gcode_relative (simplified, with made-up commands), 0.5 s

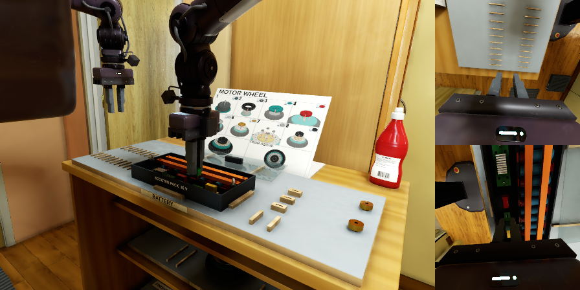R 397 -46 76, 0 1 -100, 100 0 0, 9. L 472 343 156, -1 0 -100, -100 -1 1, 23. Base. Camera -24 -410 280, 78 57 -26, 59 -80 3

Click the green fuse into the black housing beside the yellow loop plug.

T1 G91 G1 X-0.7 Y0.1 Z-7.6 A0.0 B0.0 C0.0 S0.4
T2 G91 G1 X-0.4 Y0.1 Z0.2
